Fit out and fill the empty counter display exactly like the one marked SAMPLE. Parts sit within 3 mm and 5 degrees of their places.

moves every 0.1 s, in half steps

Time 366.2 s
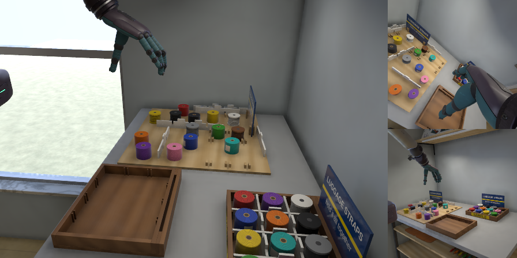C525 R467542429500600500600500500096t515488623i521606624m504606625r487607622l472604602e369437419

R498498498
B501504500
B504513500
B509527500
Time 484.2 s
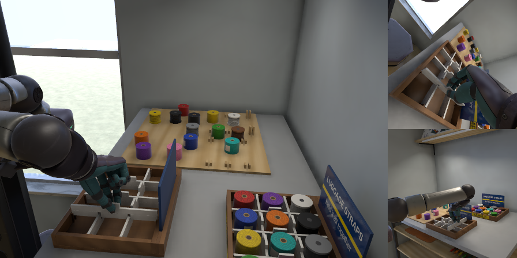C525 R461599374529596501504498600002t515537625i524555625m507554626r490541560l479539555e367554379

hold
R498500502
hold
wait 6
R500500502502500500500
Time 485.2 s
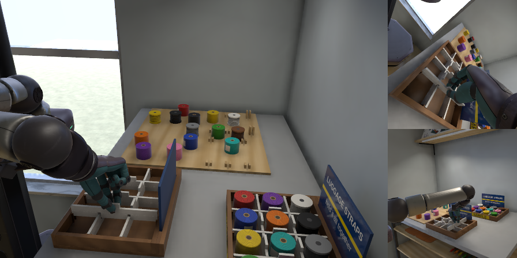C525 R461600374529596502503497600002t515537625i524555625m507554626r490541560l479539555e368554379

R500502502
R500504502
R500506500
R500508500
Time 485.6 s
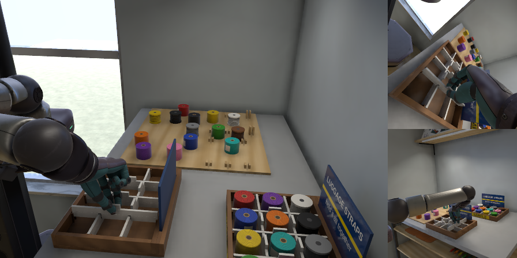C525 R461600374529596502503496600002t515537625i524555625m507554626r490541560l479539555e368555379

hold
hold
hold
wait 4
R498506502
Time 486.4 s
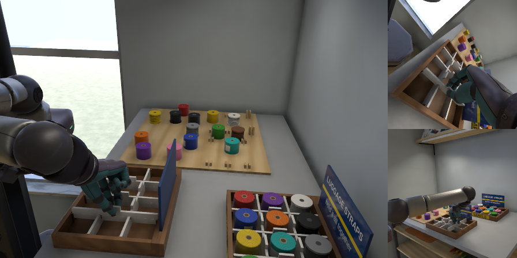C525 R461601374529596502503496600002t515537625i524555625m507554626r490541560l479539555e368555378

R498512502500502498500
R498516502
R498514502
hold
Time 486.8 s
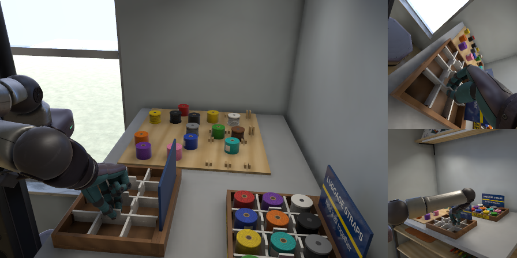C525 R461604374530595502504496600002t515537625i524555625m507554626r490541560l479539555e367556378

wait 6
Rt500502500i500499500m500499500
Rt501500500i500500501m500499500
Rt500498500i500502500m500502500
Rt500496500i500505500m500504500
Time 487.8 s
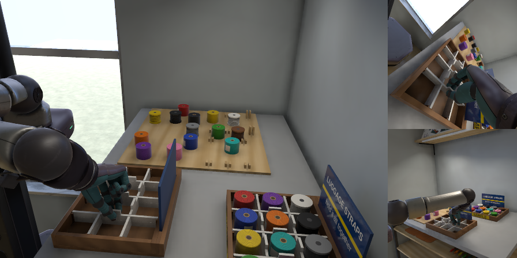C525 R461604374530595502504496600005t515536625i524556626m507555626r490541560l479539555e367556378

Rt500494499i500507499m500509499r500500501l500500501
Rt500496500i500505500m500506500r500500502l500500503
Rt500498500r500500503
Rl500500503
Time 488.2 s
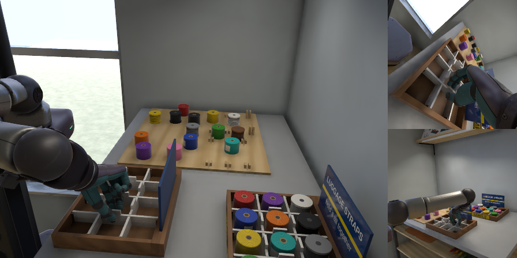C525 R461604374530595502504496600016t515531625i524562626m507562626r490541563l479538557e367556378

R498490502t500501500r500500502
R498476502m499500500r500500502
R498460502l500501501e502488502
R500448502r500499501
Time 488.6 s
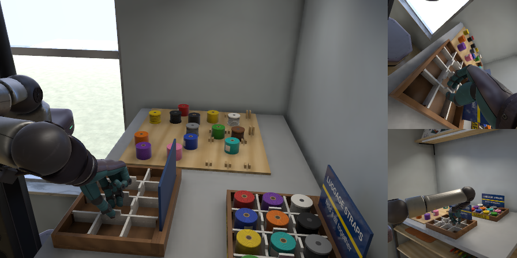C525 R461601374530595502504496600015t515532625i524562626m506562626r490541565l479539559e367555378

R500446502r500499501
R500450502
R498464502
R498478502
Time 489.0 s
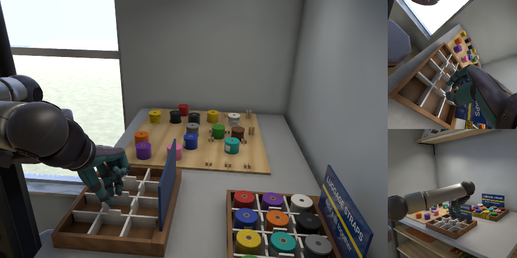C525 R461594374530595502504496600015t515532625i524562626m506562626r490540566l479539559e368552379

hold
hold
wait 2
Rt500499500i500502500m500499499
Rt500490501i499513502m500493494
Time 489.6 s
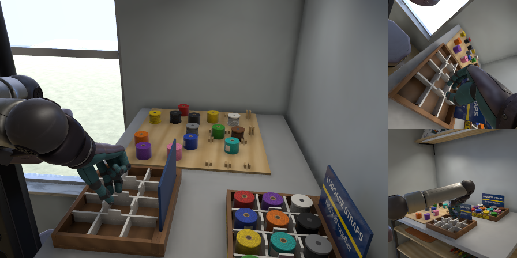C525 R461593374530595502504496600016t515531625i524563626m506561625r490540566l479539559e368552379

Rt500474502i499529502m499482476
Rt500464499i496536499m500483461
Rt501468497i493529496m500490463
Rt500479496i494516496m501500476
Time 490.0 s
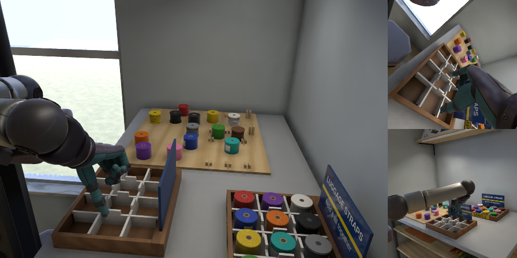C525 R461593374530595502504496600063t515494624i518602625m506542583r490540566l479539559e368552379

Rt500490498i495506498m501501488
Ri498502499
hold
R502496510t500512501i500489501
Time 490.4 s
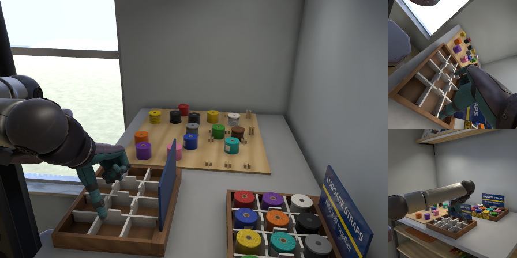C525 R461593374530595502504496600071t515488623i515605624m506543575r490540566l479539559e368552379

R508492526i500483502
R517488548500502502500t500514501i500485501
R527484572498504502500t500512500i500494500
R535480596498510506500t500506500i500496500e508476506
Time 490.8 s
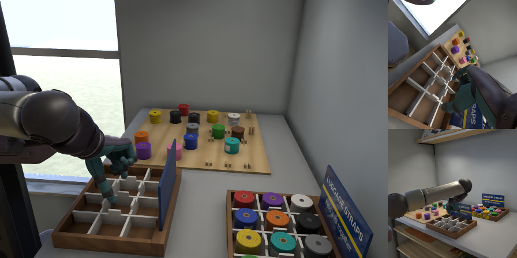C525 R464591381529596502505497600045t515506624i515588625m507543575r490540566l479539559e368550380

R544476615500518510500t500505500i500496500
R550474631502524514500t500503500i500495500m500500499r500500499
R554474639502530516500t500502500i500498500r499500500
R558474643502534518500t500504500i500496500r500500499l500500499
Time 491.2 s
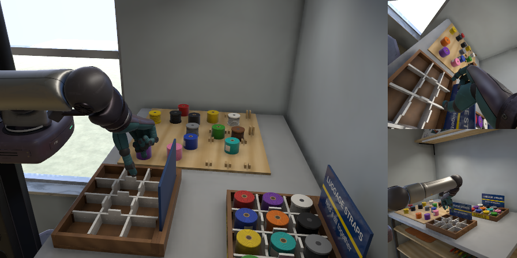C525 R472588400522598499518497598039t515509624i515584625m507543574r490540565l479539559e371544381

R560476643504536520500t500501500i500501500r500500501l501500500e552438527
R562480643504538520500t500499500m500500501e562442531
R566484641506538520500l500500501
R568488641506538518500t500499500
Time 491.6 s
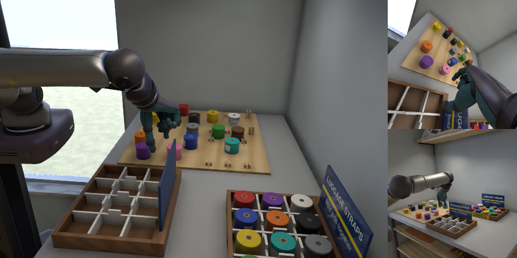C525 R482585422510599498538498593040t515509624i515584625m507543575r490540566l479539560e381534386

R572492639508538518500
R574498637510538518500
R578502633510538518500
R580506631510538516500
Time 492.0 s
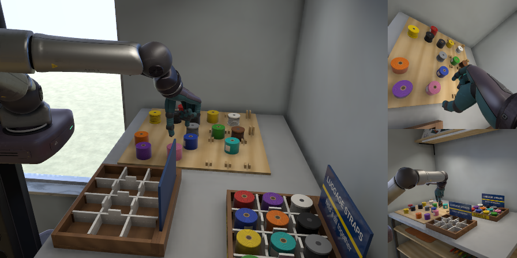C525 R494585442500600502556499583040t515509624i515585625m507543575r490540566l478539560e395526393

R582508631510538516500e601476563
R582510629512538516500
R582512627514538516500
R582514627514538514500
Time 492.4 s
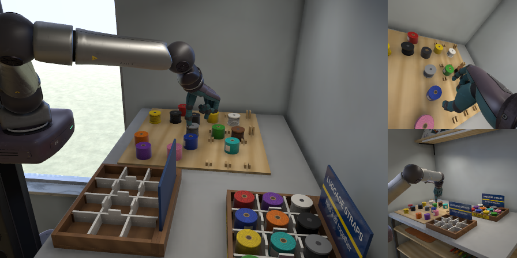C525 R507587462491599509571500570040t515509624i515585625m507543575r490540566l478539560e411523403

R582514627514538514500
R584512627516538512500
R584512627516538512500
R582514625516538510500
